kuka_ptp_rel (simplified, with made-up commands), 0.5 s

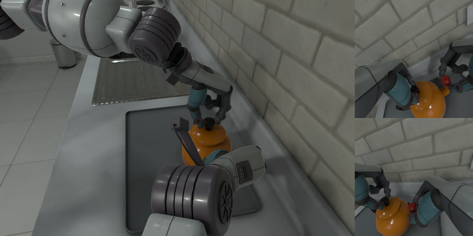R joints 124 32 -78 89 68 -48 83, 919 65 117, 6 70 -71, 100 -8 0, 19, tips 21 31 153, 23 86 154, 8 54 93. L joints -23 144 63 85 85 -59 54, 927 178 148, 3 0 -100, -100 -4 -3, 12, tips 23 -35 153, 23 -80 155, 9 -56 87. Torso joints 284. Camera 729 -252 520, 20 76 -62, 96 -26 -1

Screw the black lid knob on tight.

R: PTP_REL {A1 -0.03, A2 -0.14, A3 -0.04, A4 -0.22, A5 0.05, A6 0.02, A7 -0.11}
R: GRIP(18.5)
L: PTP_REL {A1 -0.13, A2 0.02, A3 0.00, A4 -0.20, A5 0.07, A6 0.08, A7 -0.15}
L: GRIP(0.0)
L: SET_thumb({thumb_x -9.6, thumb_y -6.1, thumb_z 1.2})
L: SET_index({index_x 9.7, index_y 5.0, index_z 0.7})
